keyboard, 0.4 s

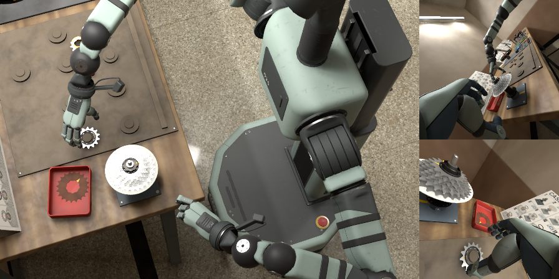R -288 1522 628, 11 99 -8, -47 -2 -88, 73, tips 13 -3 104, 18 82 105, 3 82 105, -11 83 102. L -25 1453 396, -38 88 29, 70 48 -53, 31, tips 13 -9 91, 13 -69 91, 5 -37 62, -8 -34 56. Base. Camera 2453, 1 93 37, 100 -1 0

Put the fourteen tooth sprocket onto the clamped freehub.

R> a4 f21 w5 q2 L> x1
